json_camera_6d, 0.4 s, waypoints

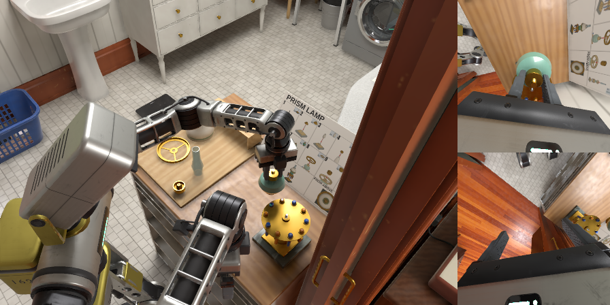R -5 238 793, 0 66 75, -5 -75 66, 110. L 133 65 1137, 0 66 75, 96 -21 18, 33. Base. Camera 1151, 0 -66 -75
{"right": {"position": [-0.005, 0.238, 0.793], "rotation": [-0.999, 0.042, -0.032, -0.053, -0.750, 0.659], "gripper": 0.110}, "left": {"position": [0.133, 0.065, 1.137], "rotation": [-0.272, -0.725, 0.633, 0.962, -0.206, 0.178], "gripper": 0.033}, "base": [0.000, 0.000, 0.000]}

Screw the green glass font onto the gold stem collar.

{"right": {"position": [-0.005, 0.238, 0.792], "rotation": [-0.999, 0.043, -0.032, -0.053, -0.751, 0.658], "gripper": 0.110}, "left": {"position": [0.171, 0.119, 1.076], "rotation": [-0.312, -0.713, 0.627, 0.950, -0.238, 0.202], "gripper": 0.022}, "base": [0.000, 0.000, 0.000]}
